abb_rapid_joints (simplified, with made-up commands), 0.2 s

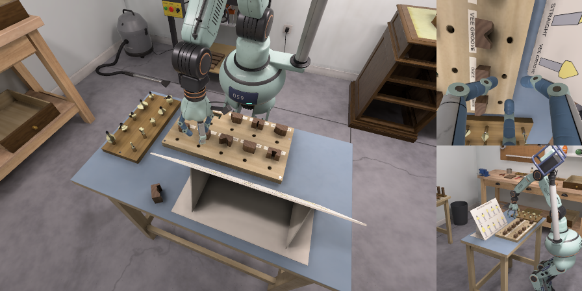R joints 5 16 111 3 39 13, 442 -37 80, 7 2 -100, 93 -35 6, 43, tips 0 -30 147, 26 15 146, -26 15 147. Torso joints 215. Base. Camera 845 191 612, -57 -23 -79, -36 93 -1
MoveAbsJ [5.4,16.1,110.9,3.5,39.1,12.6], v10, fine, tool0;
g_MoveTo 43.2;
Set_thumb [0.0,-29.5,146.5];
Set_index [25.7,14.8,146.4];
Set_middle [-25.6,14.7,146.5];
Set_torso [214.8];
Set_base [0.0,0.0,0.0];

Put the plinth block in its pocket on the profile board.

MoveAbsJ [11.6,19.3,106.6,6.4,39.6,-17.1], v300, fine, tool0;
g_MoveTo 42.8;
Set_thumb [0.0,-29.1,146.5];
Set_index [25.8,14.9,146.4];
Set_middle [-25.7,14.8,146.5];
Set_base [-0.1,0.1,0.0];
